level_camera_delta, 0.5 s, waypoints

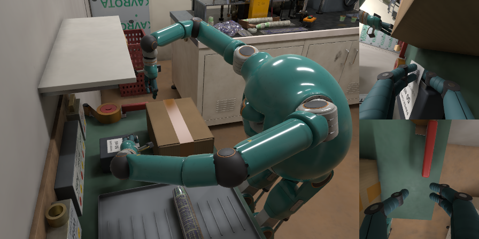R -130 623 1152, 0 100 1, -38 -1 93, 42, tips 0 -30 145, 12 29 147, -12 29 147. L -165 647 792, -2 43 90, 38 84 -39, 5, tips 0 10 145, 12 -12 146, -12 -12 147. Base. Camera 727, 0 56 83, 100 0 0

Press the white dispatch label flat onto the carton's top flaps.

R530424444500480500501t500501500i500500500m500500500 L500501500500500500495t500495500i500508500m500500500 B499500500
